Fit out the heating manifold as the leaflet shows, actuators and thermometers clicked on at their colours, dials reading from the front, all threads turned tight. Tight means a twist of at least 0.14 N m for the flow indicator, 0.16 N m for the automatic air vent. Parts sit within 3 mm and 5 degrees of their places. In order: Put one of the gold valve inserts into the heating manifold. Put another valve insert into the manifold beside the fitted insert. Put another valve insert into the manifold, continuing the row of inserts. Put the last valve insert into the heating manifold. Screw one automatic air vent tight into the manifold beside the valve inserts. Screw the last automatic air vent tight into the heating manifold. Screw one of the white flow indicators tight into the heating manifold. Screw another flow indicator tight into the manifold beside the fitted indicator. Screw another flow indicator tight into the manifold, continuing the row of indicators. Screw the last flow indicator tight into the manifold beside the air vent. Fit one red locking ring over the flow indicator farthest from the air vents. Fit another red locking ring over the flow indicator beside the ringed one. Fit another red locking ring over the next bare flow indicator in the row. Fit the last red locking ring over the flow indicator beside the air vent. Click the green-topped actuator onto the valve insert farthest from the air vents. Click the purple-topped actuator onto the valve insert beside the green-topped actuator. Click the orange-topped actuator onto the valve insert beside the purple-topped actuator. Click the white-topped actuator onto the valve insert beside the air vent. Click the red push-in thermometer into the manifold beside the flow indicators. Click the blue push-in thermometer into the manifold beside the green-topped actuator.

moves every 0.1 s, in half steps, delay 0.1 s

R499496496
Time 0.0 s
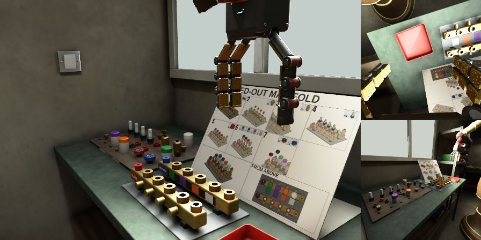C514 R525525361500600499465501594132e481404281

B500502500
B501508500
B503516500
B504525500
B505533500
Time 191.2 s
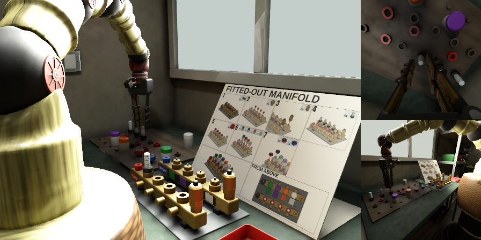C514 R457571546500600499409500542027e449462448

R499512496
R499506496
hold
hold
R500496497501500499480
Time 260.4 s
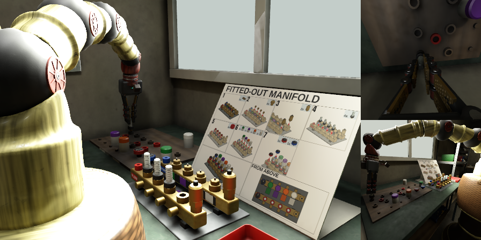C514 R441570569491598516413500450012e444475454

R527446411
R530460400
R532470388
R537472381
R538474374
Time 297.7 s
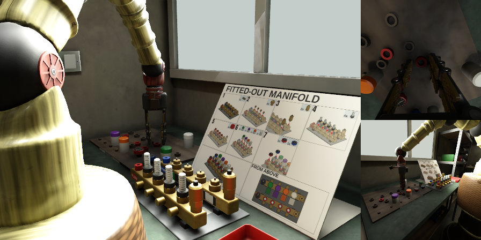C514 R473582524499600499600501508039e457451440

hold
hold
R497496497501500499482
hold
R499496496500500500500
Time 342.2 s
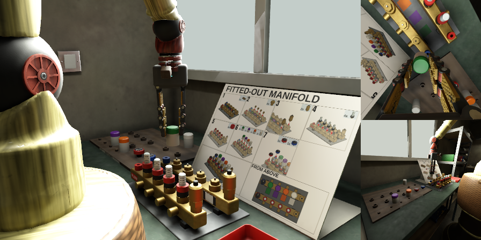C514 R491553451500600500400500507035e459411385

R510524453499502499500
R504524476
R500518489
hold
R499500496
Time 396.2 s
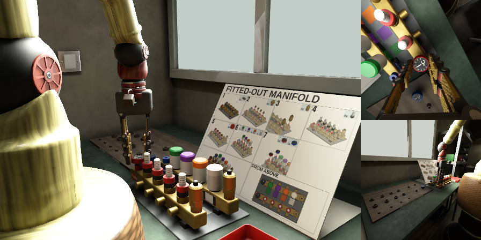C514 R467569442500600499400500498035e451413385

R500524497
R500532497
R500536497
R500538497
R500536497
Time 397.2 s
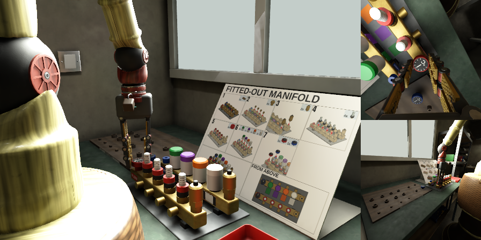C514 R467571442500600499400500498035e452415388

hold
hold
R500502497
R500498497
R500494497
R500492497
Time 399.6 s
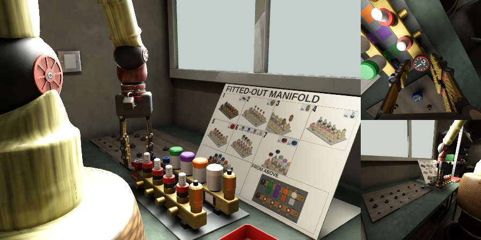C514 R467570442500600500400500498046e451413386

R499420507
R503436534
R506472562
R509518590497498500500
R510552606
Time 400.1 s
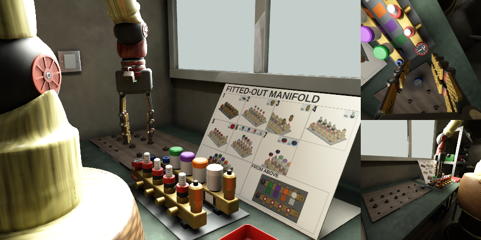C514 R467555449501600500400501498050e449409381

R510566603
R507562589503500500500
R504548566
R503536548
R503524531
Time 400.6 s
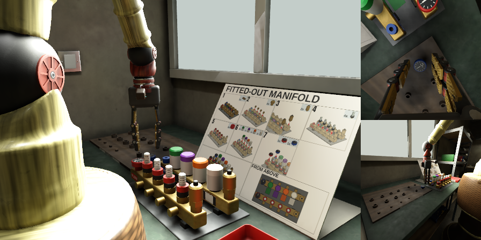C514 R470571475500600498400500497050e454423407

R501514518503498500500
R500504506
R500500500
hold
hold
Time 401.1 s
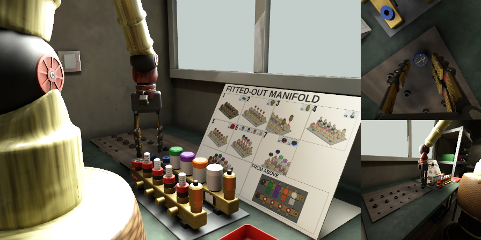C514 R471575480500600499400500496050e455427412

R499504496
R499514496
R500522497
R501522499
R500516497
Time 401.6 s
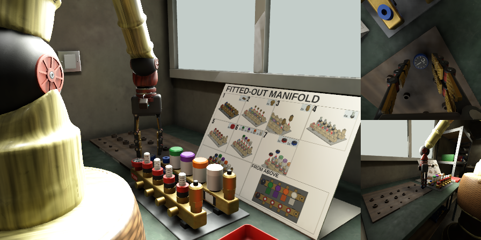C514 R471578479500600499400500496050e455428413

R499510496
hold
hold
R497496497500500500475
hold
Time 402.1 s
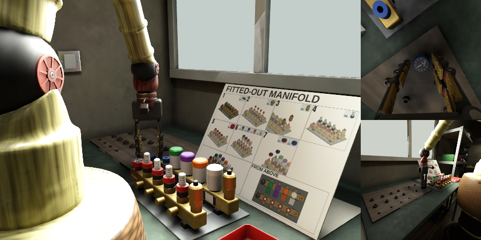C514 R471581479500600499400500496050e456430415

hold
hold
R500496497
hold
hold
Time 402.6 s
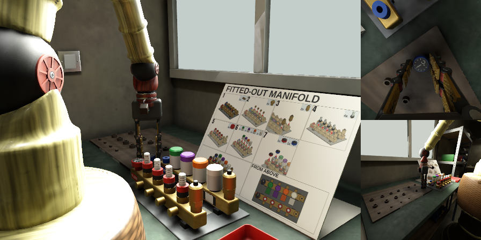C514 R471581479500600499400500496037e456430415

hold
hold
hold
hold
hold
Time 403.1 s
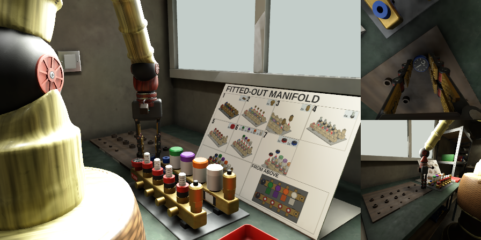C514 R471581479500600499400500496036e456430415

hold
hold
R500482497
R501464493
R507434482
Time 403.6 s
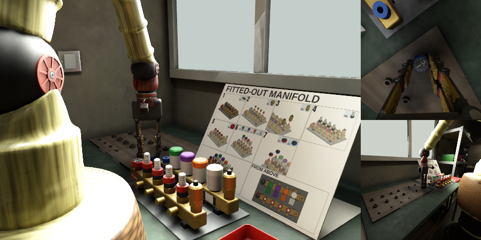C514 R471580479500600499400500496035e456430414

R518410465
R532396445500502500500
R544400425
R548418415499502499500
R547444416
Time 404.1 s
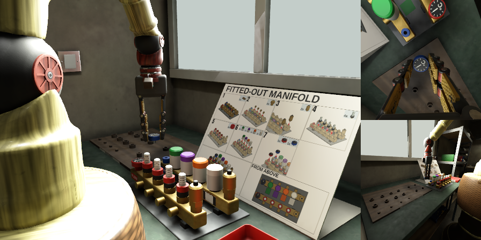C514 R477559469500600500400500497035e455416396

R537492435
R525534458
R511558477
R503556492
R499540496
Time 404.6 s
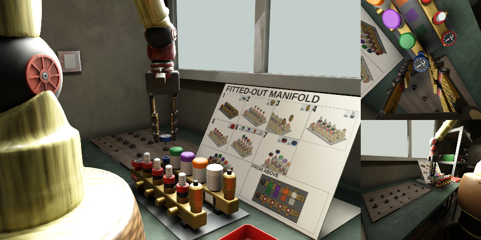C514 R486559455500600499400500497035e458413389

R499522496
hold
R499498496
hold
hold
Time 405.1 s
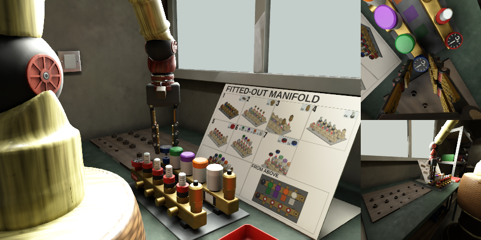C514 R486566454501600499400501497035e459416392

hold
hold
R500500497500502500500
R497504497
R497508497
R499508499
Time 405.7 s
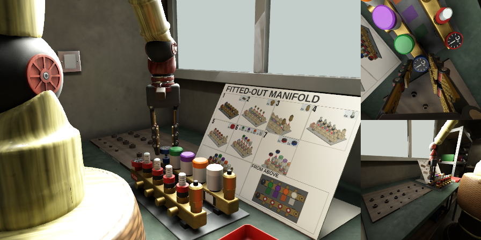C514 R485567454501600499400500498035e459416393

R499506499
R500502497
R500500497
hold
hold
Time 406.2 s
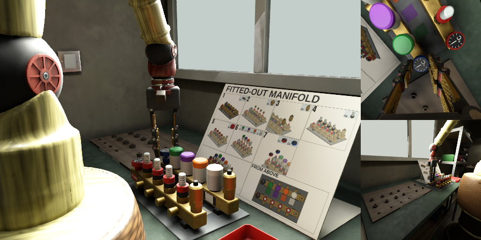C514 R485569454500600499400500498035e460417394

R500510497
R500524497
R500530497
R499532496
R500530497
R500534497
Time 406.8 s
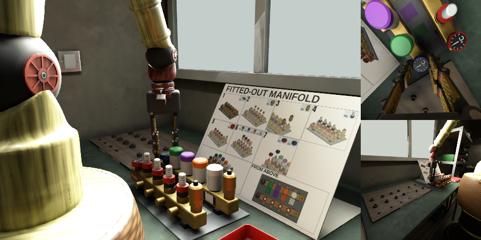C514 R485571454500600499400500498035e461419396

hold
hold
R499520496
R499508496
R499506496
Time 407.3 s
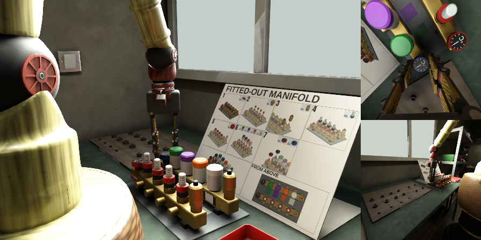C514 R485571454500600499400500498035e461419396

hold
hold
R500500497
R500498497
R500494497
R500492497
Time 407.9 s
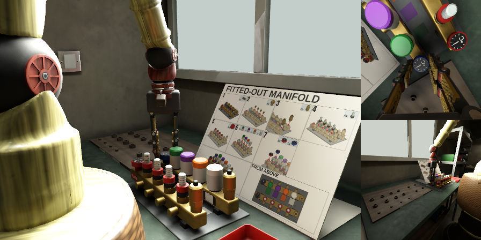C514 R485571454500600499400500498035e461419396

hold
hold
R500492497500500500511
hold
hold
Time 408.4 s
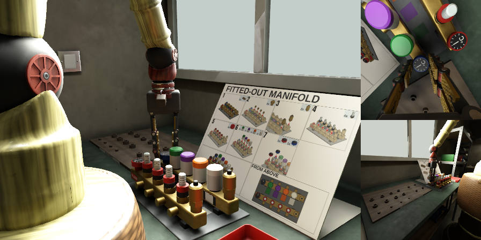C514 R485571454500600499400500498035e461418395

hold
hold
R497494497
hold
hold
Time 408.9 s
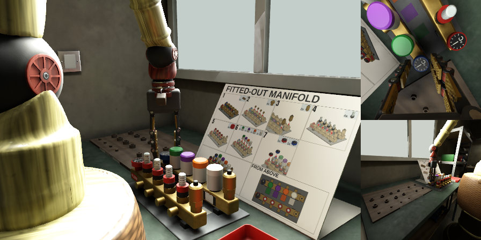C514 R485570454500600499400500498046e460418395

hold
hold
R499486496
R499470496500500500523
R499444496
R501420493
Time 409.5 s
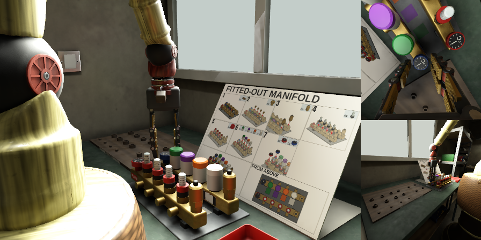C514 R485568454500600499400500498046e460417393

R506400477
R508396460
R513412448500500500500
R514436443
R511456449
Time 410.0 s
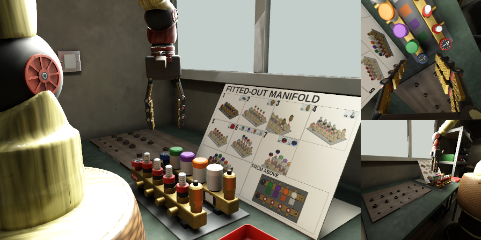C514 R487545447500600500400500498070e454406375

R510468459
R507482473
R504492482
R501496490
R500496494
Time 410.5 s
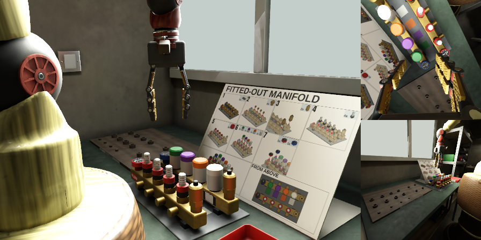C514 R490538438500600500400500498069e451403366

hold
hold
hold
hold
hold
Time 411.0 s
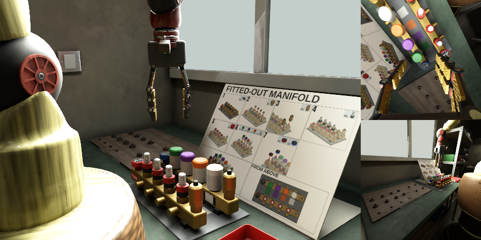C514 R490538438500600499400500498069e451403366

hold
hold
hold
hold
hold
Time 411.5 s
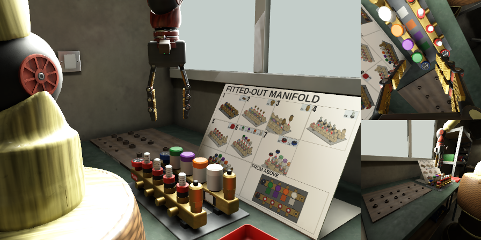C514 R490538438500600499400500498069e451403366

done
